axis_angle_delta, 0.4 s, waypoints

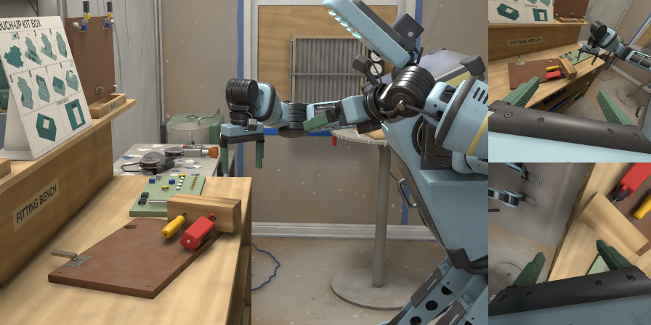R 530 -80 170, 0 0 -100, 83 56 0, 98. L 330 331 372, 61 -69 -39, -75 -66 -1, 110. Base. Camera 451 1593 600, 4 -97 -24, -100 -4 0

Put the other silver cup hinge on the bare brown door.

right position: 5.4 3.6 -1.7; rotation: 0.01 0.00 1.00 26.9
left position: 0.0 0.0 0.0
base: 0.0 0.0 0.0
